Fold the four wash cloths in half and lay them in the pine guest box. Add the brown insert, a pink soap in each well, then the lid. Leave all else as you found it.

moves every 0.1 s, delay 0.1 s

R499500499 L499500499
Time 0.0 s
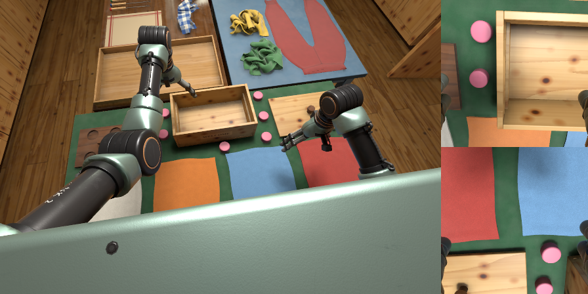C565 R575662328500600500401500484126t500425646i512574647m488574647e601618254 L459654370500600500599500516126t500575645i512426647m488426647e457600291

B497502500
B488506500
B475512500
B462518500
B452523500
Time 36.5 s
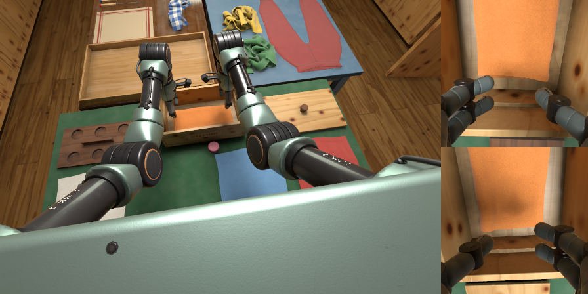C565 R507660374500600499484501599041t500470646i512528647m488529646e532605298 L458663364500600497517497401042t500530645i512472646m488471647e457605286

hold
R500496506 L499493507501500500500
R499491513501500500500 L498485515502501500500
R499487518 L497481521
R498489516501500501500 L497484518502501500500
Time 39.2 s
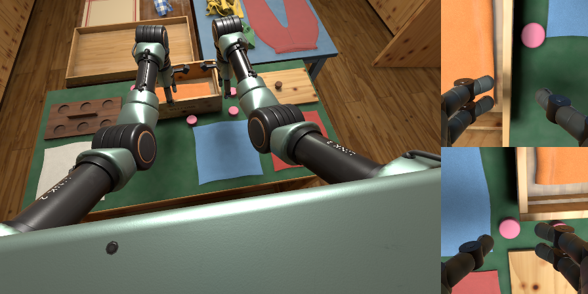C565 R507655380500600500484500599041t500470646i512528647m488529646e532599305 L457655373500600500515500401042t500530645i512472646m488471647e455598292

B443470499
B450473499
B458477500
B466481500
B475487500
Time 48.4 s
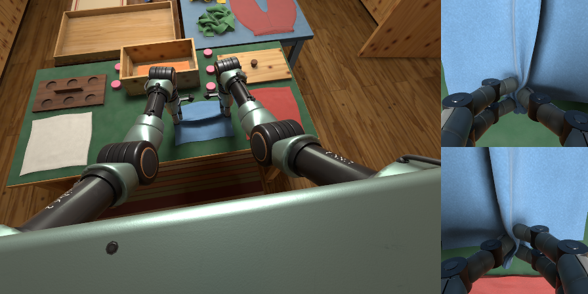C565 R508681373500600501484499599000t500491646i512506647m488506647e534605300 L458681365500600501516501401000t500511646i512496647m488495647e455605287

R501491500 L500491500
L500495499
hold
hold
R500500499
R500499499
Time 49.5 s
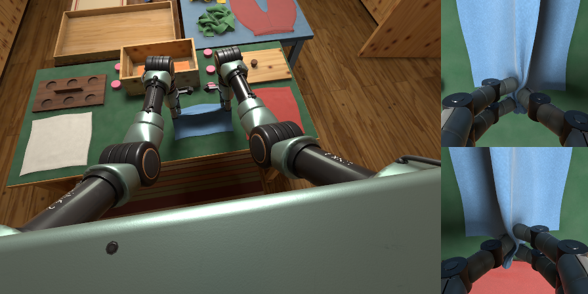C565 R508672375500600501484499599000t500491646i512506647m488506647e534606299 L458672367500600501516501401000t500511646i512496647m488495647e456605286

R500475505499500500500 L500476504
R500475505 L499475506
R500475505 L499476506
R500476505 L499476505
R500476506501500500500 L499476505
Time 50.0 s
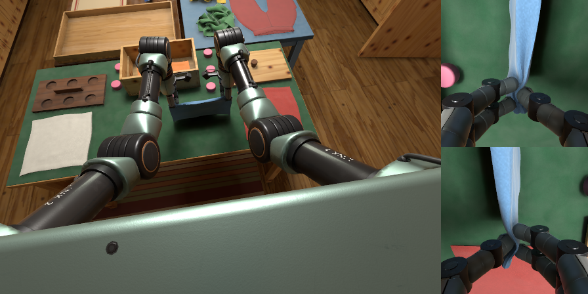C565 R508659377500600500484500599000t500491646i512506647m488506647e533603301 L458659370500600500516500401000t500511646i512496647m488495647e456602289

R500476506 L499476506501501501500
R499476506502500500500 L499476507502501501500m500517491
R499476507502500500500 L499476507
R499477507502500500500 L498476507502500500500
R499476508502500500500 L498476508
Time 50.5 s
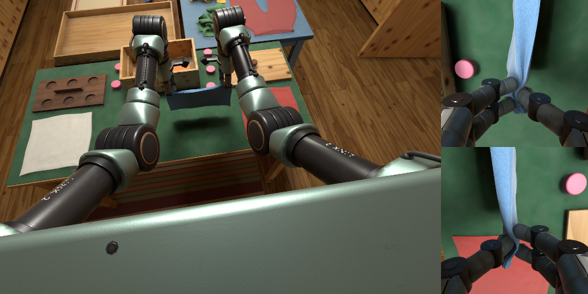C565 R507647381499600503484497599000t500491646i512506647m488506647e532600304 L458647374499600503515503401000t500511646i512496647m488495647e456598292

R499476508502500500500 L499478507502500500500
R499476508 L498476508502500501500
R499477509502500500500 L499477508502500501500
R500478509 L499477509
R500478509502500501500 L499478509502500500500
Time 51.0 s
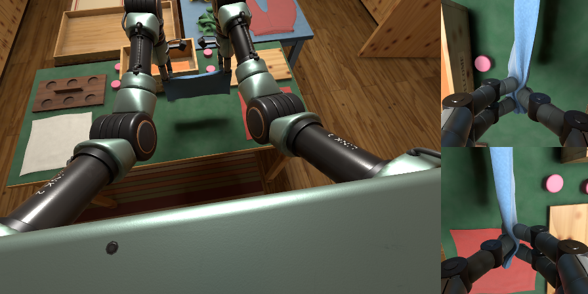C565 R506635387499600506484494599000t500491646i512506647m488506647e531594308 L457635379499600506515506401000t500511646i512496647m488495647e456593296

R500482507 L498482507
R500487505501500500500 L498487505
R500494502 L499494501
hold
hold
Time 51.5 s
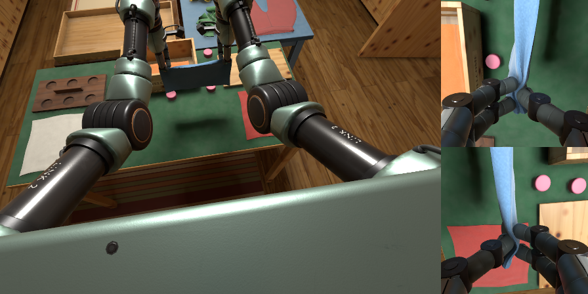C565 R506628390499600507484493598000t500491646i512506647m488506647e531589311 L456628382499600507515507401000t500511646i512496647m488495647e455588299

hold
hold
B503502500
B510505500
B519510500
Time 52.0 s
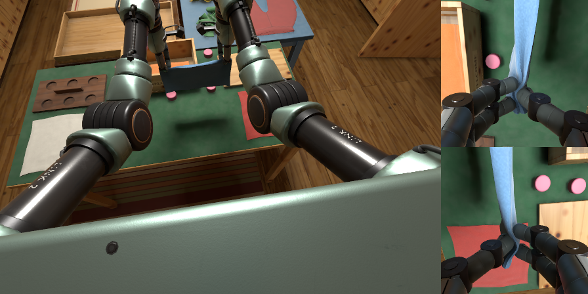C565 R506628390499600508484492598000t500491646i512506647m488506647e531589312 L456627382499600507515508401000t500511646i512496647m488495647e455588300

B529515500
B537520500
B545524500
R498501500 B550527500
B556529500
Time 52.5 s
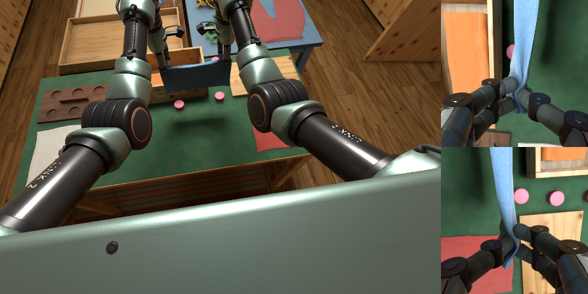C565 R506628390499600507484493598000t500491646i512506647m488506647e533588310 L456628382499600507515507401000t500511646i512496647m488495647e456587298

B557529501
B559531501
B558531500
B555529500
R501499496501500500500 L500499497 B553527500
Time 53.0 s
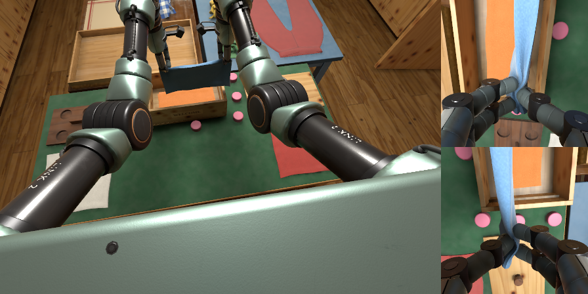C565 R506628390499600507484493599000t500491646i512506647m488506647e533589308 L456628382499600507515507401000t500511646i512496647m488495647e457588296

B547525500
B540521500
B532517501
B524512500
B514507500
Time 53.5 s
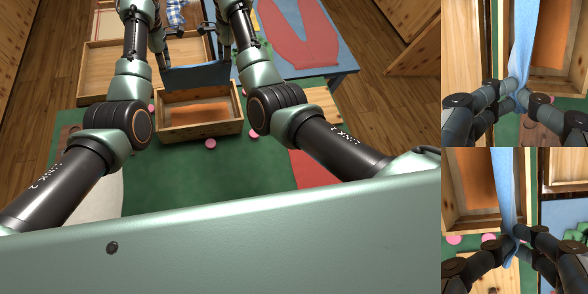C565 R506628389499600508484492598000t500491646i512506647m488506647e533589309 L457628381499600507515507401000t500511646i512496647m488495647e456588297

R503499497
hold
hold
hold
hold
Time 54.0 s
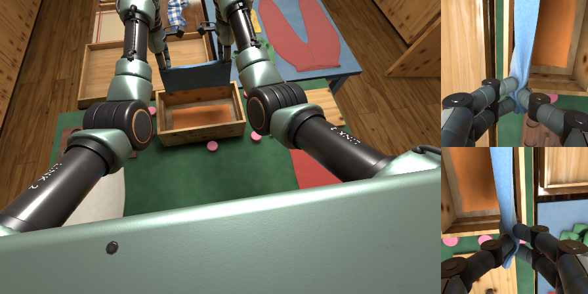C565 R506627390499600508484492598000t500491646i512506647m488506647e531589311 L456627382499600508515508401000t500511646i512496647m488495647e454588300

hold
hold
hold
hold
hold
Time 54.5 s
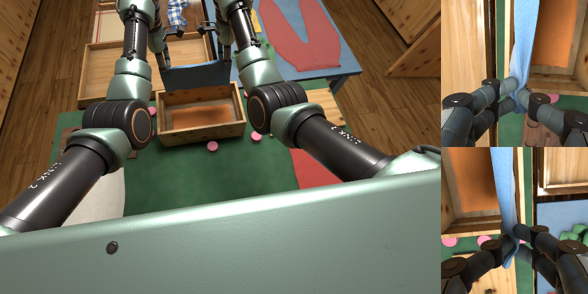C565 R506628390499600508484492598000t500491646i512506647m488506647e531589311 L456628382499600507515507401000t500511646i512496647m488495647e455588299

hold
hold
hold
hold
hold
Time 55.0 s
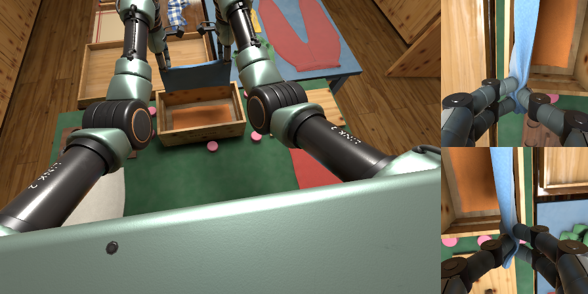C565 R506628390499600508484492598000t500491646i512506647m488506647e531589311 L456628382499600507515507401000t500511646i512496647m488495647e455588299

hold
hold
hold
hold
hold
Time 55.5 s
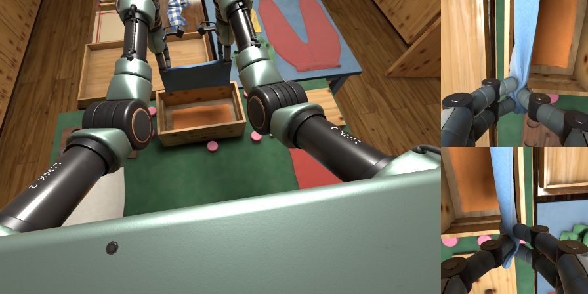C565 R506628390499600508484492598000t500491646i512506647m488506647e531589311 L456628382499600507515507401000t500511646i512496647m488495647e455588299

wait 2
R500501498 L500501498
R499505498 L499505497
R498511498 L498511497501500500500
R498518497501500500500 L497518496
R497522497 L496522496501499500500
R497524497501499500500 L496524497
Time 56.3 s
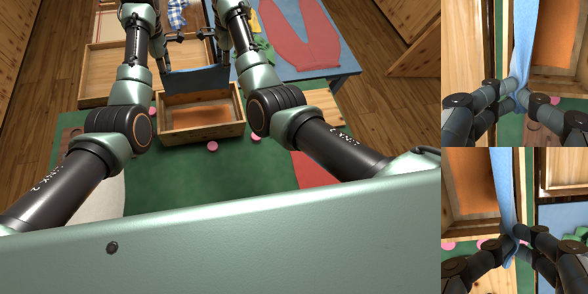C565 R505633389499600509485491598000t500491646i512506647m488506647e531590310 L456633381499600508515508402000t500511646i512496647m488495647e455590298

R498523498501499500500 L497523498502499501500
R499522500502499501500 L498522499503500501500
R500522502504500501500 L499522501504500500500
R500521505505500501500 L499521506504500500500
R499522508505500500500 L499522509504500501500
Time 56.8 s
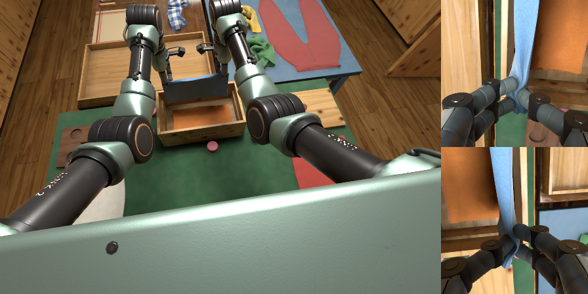C565 R504644390498599512484488598000t500491646i512506647m488506647e531594308 L454644382498599512516512402000t500511646i512496647m488495647e454595295

R499522510504500501500 L498521510505500501500
R499521510504500501500 L498521509505500501500
R500522507504500501500 L499522506
R500521504 L500522503502500500500
R501518500 L500518501502500500500
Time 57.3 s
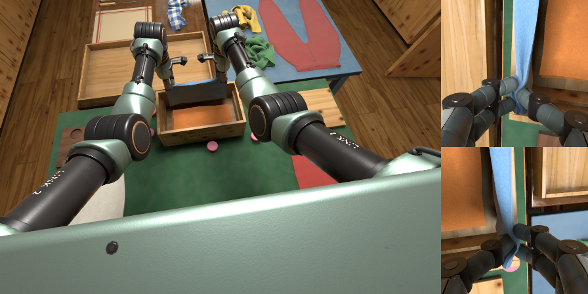C565 R503656395497598519484481597000t500491646i512506647m488507647e532593309 L454656387497598518516518403000t500511645i512496647m488495647e453594296

R501513499501500500500 L500513500
L499506499
hold
L500501498
hold
hold
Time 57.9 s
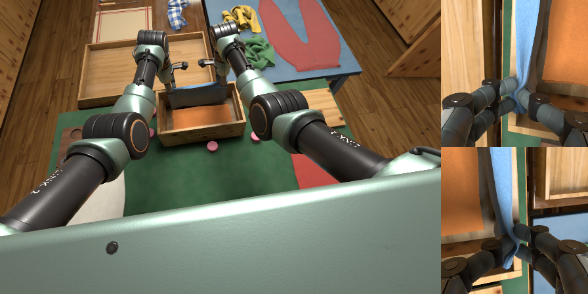C565 R503660396497598520484480597000t500491646i512506647m488507647e533593310 L454660387497598520516520403000t500511645i512496647m488495647e452593297

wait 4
R501502496 L500501496
R501503493499500500500 L500503493499500500500
R502505489497500499500 L501505489497500500500
R502504488497500499500 L501504487497500500500
R502505486497500499500 L502504485497500499500
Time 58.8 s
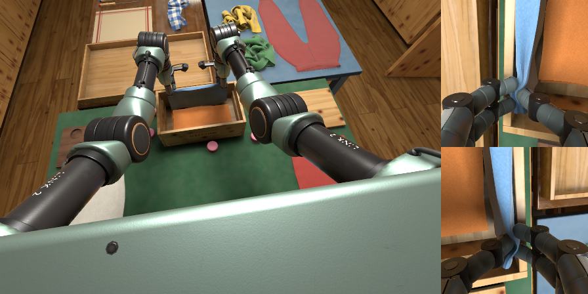C565 R503661394497598518484482597000t500491646i512506647m488507647e533594308 L454661385497598518516518403000t500511645i512496647m488495647e453595295

R502504485496500500500 L502504485496500499500
R502503485496500500500 L502504485496500500500
R503504485496500499500 L501504485496500500500
R502505486496500499500 L502505485496499499500
R502505487496500499500 L501505487496499499500
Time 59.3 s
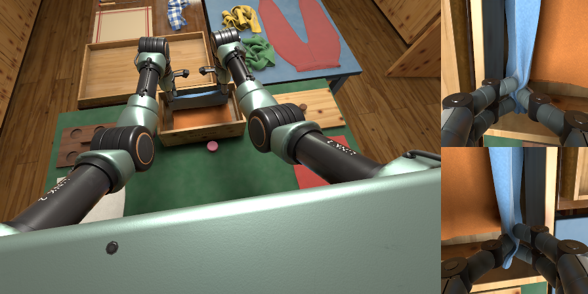C565 R504663387498599511484489598000t500491646i512506647m488506647e532599305 L455663378498599511516511402000t500511646i512496647m488495647e454599292

R502506487496500499500 L501507487496500500500
R502507487496499499500 L501507487496500500500
R502508487496499499500 L502508488496500499500
R502509488496500500500 L501509488496500499500
R502509489496500500500 L501509488496500499500
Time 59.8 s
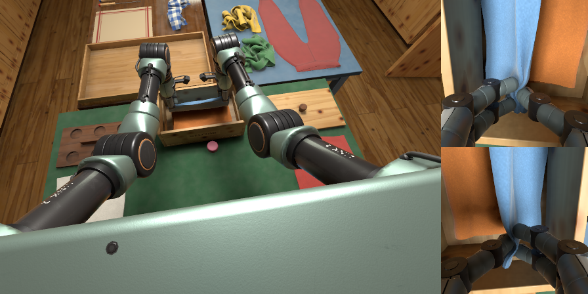C565 R505666380500600504483496598000t500491646i512506647m488506646e532601303 L456666372499600504517504401000t500511646i512496647m488495647e454602290

R502510489496500499500 L501509488496500500500
R502510488496500499500 L501510488496500500500
R502510489496500499500 L501511489496500500500
R502510490496500499500 L501511490496500499500
R502511491497500499500 L501510490496500499500
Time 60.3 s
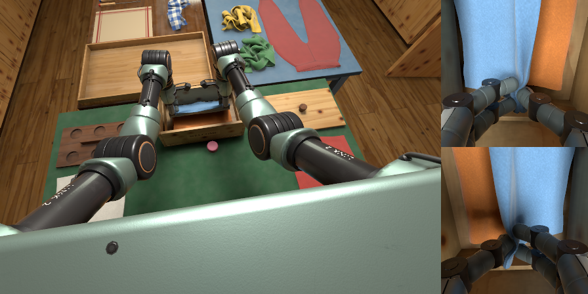C565 R506671375500600497484503599000t500491646i512506647m488506646e533602302 L457671367500600497517497401000t500511646i512496647m488495647e454603289

R502511491497500500500 L501511491497500499500
R502512491497500500500 L501511491497500500500
R502511491497500500500 L500512491497500500500
R501511492497500499500 L500511492497500500500t500477488
R501510493497500499500 L500510493497500499500
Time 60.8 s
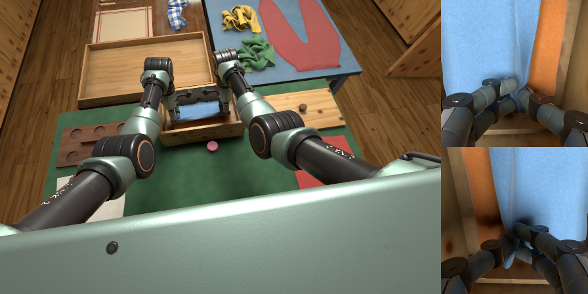C565 R507677371501600491484509598000t500491646i512506647m488506646e533601303 L457677363501600491516491402000t500511646i512496647m488495646e453602289

R501507496 L500507495
R501504497 L500504497499500500500
R501501498
hold
hold
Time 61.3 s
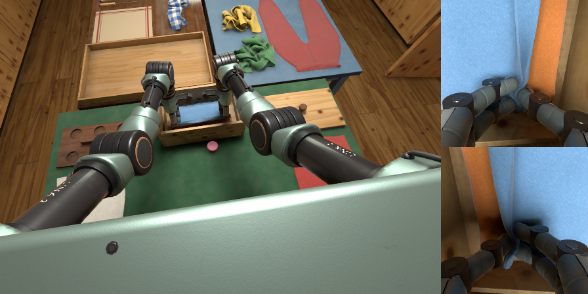C565 R507680369502599489484512598000t500491646i512506647m488506646e533600304 L457680361502599488516488402000t500511646i512496646m488495646e453601291

Rt500523487i500482491m500483492 Lt500478488i500516492
Rt500513492i500491494m500492495 Lt500487492i500507495m500507495
Rt500495498i500509498m500509499 Lt500504498i500489499m500490499
Rt500481499i500517499m500518500 Lt500517500i500479500m500479500
Rt500479501i500521501m500522501 Lt500519501i500479501m500478501
Rt500484501i500517501 Lt500515501i500483501m500484501
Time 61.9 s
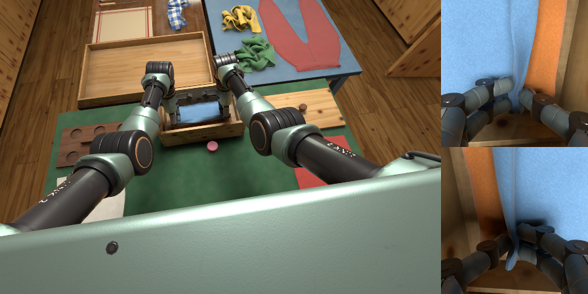C565 R507680369502599489484512598011t500485644i512513645m488514645e533600304 L457680361502599488516488402013t500516644i512487646m488487646e453601291

Rt500494500i500509500m500508500 Lt500506500i500492500m500493500
Rt500499500i500503500m500502500 Lt500501500i500497500m500498500
hold
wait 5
R500499499 L500499499
R500494500 L500494500501500500500
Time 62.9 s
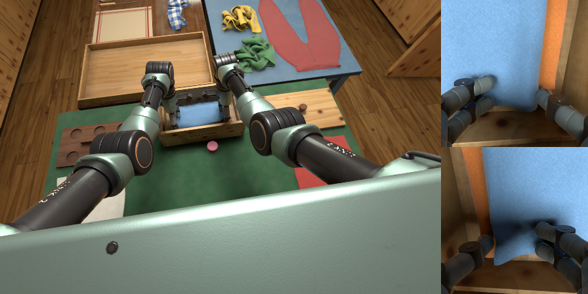C565 R507680369502599489484512598041t500470645i512529646m488529646e533600304 L457680361502599488516488402041t500530645i512472646m488472646e453601291

R500487501501500500500 L500488501
R500481503502500500500 L500481503502500500500
R500476505502500501500 L499476505502500500500
R499474507503500501500 L499474506503500501500
R499475508503500501500 L499474509503500501500
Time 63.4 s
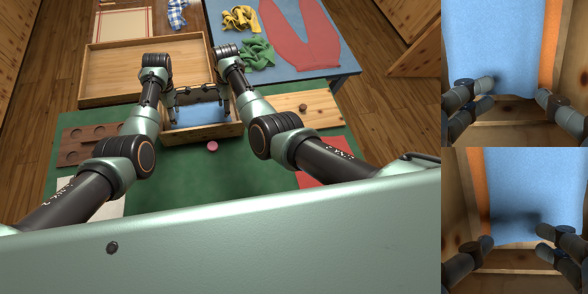C565 R507672371502600491484510598041t500470645i512529646m488529646e533602302 L457673363502600491516490402041t500530645i512472646m488472646e454603289

R498476509503500500500 L499476510503500501500
R498475512504500500500 L498475512504500501500
R498475513504500500500 L498476513504500500500
R499477514504500501500 L498477513504500500500
R499482511503500501500 L498481511
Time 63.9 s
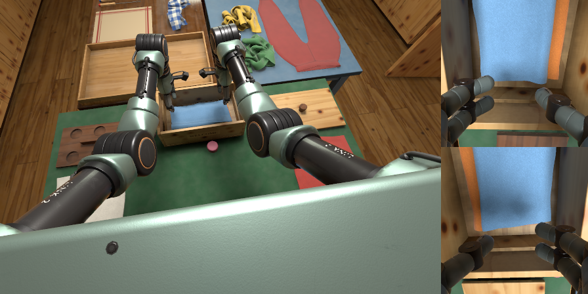C565 R506660377501600497484503599041t500470645i512529646m488529646e532600303 L456660369501600497516497401041t500530645i512472646m488472646e455601290

R499488508502500500500 L499488508502500501500
R500494504 L500494504
hold
hold
hold
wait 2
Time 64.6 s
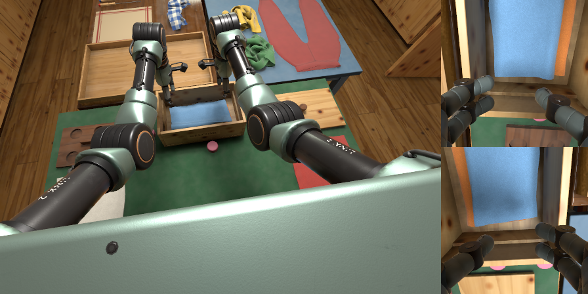C565 R505654381500600500484500599041t500470645i512529646m488529646e532597306 L456654373500600500517500401041t500530645i512472646m488472646e454598293

B498497500
B494490500
R501500498 B490483500
B485475500
B481468500
B477462500
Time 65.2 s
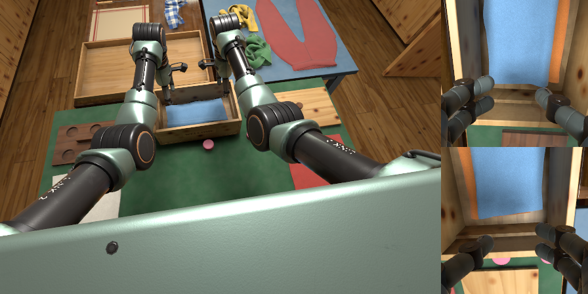C565 R506654381501600500484500599041t500470645i512529646m488529646e533597305 L456654373500600500517500401041t500530645i512472646m488472646e456598292

B474457500
B471451500
B468446500
B465443500
B463439500
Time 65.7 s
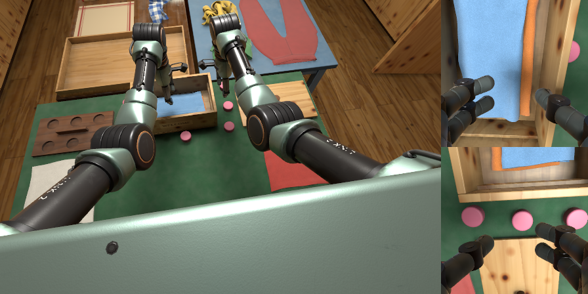C565 R506654381501600500484500599041t500470645i512529646m488529646e532597305 L456654373500600500517500401041t500530645i512472646m488472646e455598292

B462436500
B462436499
B461435499
B461436500
B462437500
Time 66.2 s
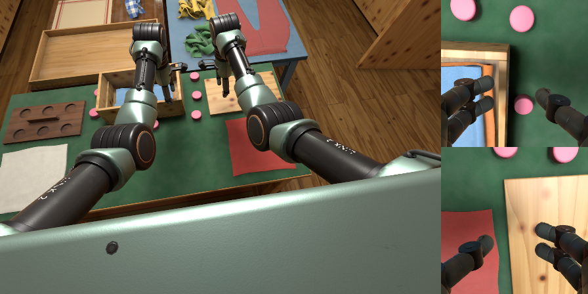C565 R505654381500600500484500599041t500470645i512529646m488529646e532597306 L456654373500600500517500401041t500530645i512472646m488472646e454598293

B463439500
B466442500
B467445500
B469448500
B472454500
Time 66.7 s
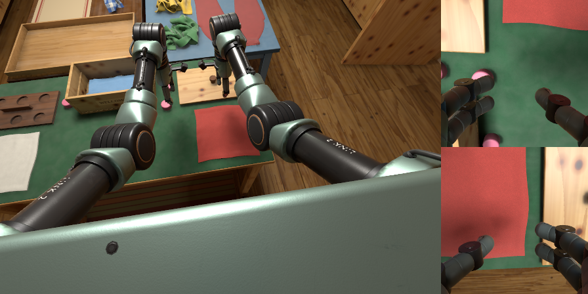C565 R505654381500600500484500599041t500470645i512529646m488529646e531597306 L456654373500600500517500401041t500530645i512472646m488472646e454598293

B476460499
B479465500
B483473500
B488480500
B492486500
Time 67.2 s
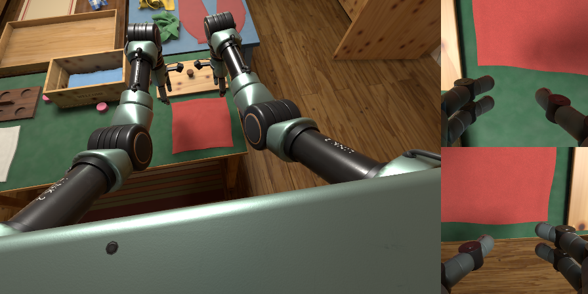C565 R500653381500600500483500599041t500470645i512529646m488529646e524595306 L450653373499600500516500401041t500530645i512472646m488472646e446598292

hold
hold
hold
hold
hold
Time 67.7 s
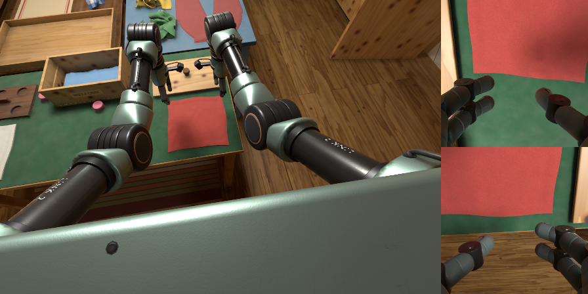C565 R501653380500600500484500599041t500470645i512529646m488529646e525595305 L451653372500600500516500401041t500530645i512472646m488472646e447598292

hold
hold
hold
hold
hold
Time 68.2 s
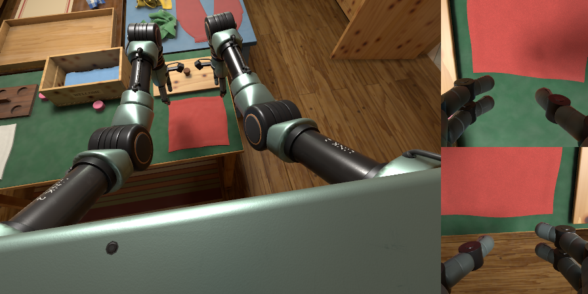C565 R501653380500600500484500599041t500470645i512529646m488529646e525596305 L451653372500600500516500401041t500530645i512472646m488472646e448598292

hold
R499505498 L499505497
R499511497500501500500 L498511497500501500500
R499517496 L497518497
R499521495500501500500 L496520497500501500500
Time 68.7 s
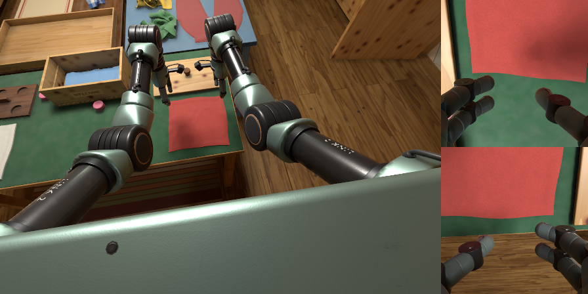C565 R501655380500600500484500599041t500470645i512529646m488529646e525596305 L451655372500600500516500401041t500530645i512472646m488472646e448599291

R499523494500501500500 L496522496501502500500
R499522493501502500500 L497522495
R499521493501502500500 L498522494500502499500
R499522492 L498522493
R500522493500501500500 L498522493
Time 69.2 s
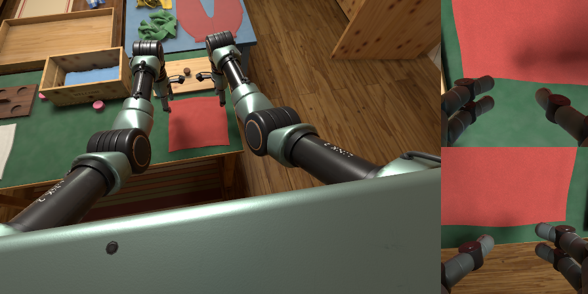C565 R501666378500600500487500599041t500470645i512529646m488529646e526599303 L450666371500600500513500401041t500530645i512472646m488472646e447600291

R500522492 L499522492501501500500
R500521490 L499520491
R500520488 L500520488
R500519488 L500519487
R500521488 L501521487
